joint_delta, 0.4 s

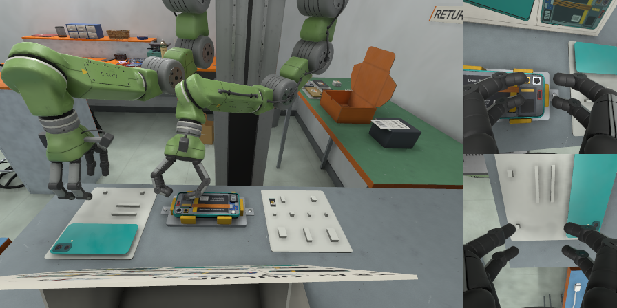R joints 26 -9 73 46 124 142 98, 477 -394 83, 0 0 -100, 100 0 0, 64, tips 18 -40 142, 18 40 142, -18 40 142, -18 -40 142. L joints -53 -3 48 62 128 92 -62, 495 -185 60, 60 -12 -79, 0 -99 16, 32, tips 18 24 131, 18 -24 131, -18 -29 134, -18 25 131. Torso joints 737. Base. Camera 861 -70 440, -82 2 -57, 0 100 3

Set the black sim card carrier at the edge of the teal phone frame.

R501502485507511486510501t500500500i500500500m500500500r500500500 L585411552563540587362489t500496500i500507500m500510497r500493500 T507 B500500500
